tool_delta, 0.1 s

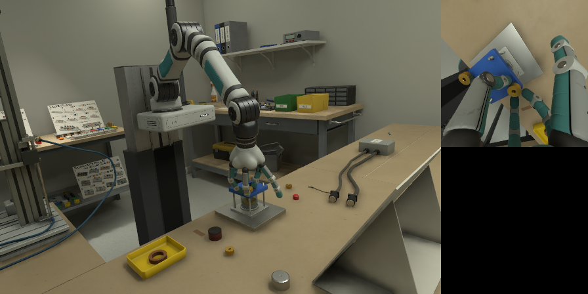R 59 349 829, 1 98 17, -75 12 -65, 29, tips 0 -22 147, 94 -31 143, 13 18 146, -13 18 147, -95 -31 142. Camera 465, -2 25 97, 100 8 0

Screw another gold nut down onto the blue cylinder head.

R500499500500501448500t500499500i513496491m501500501r500500500l486495490
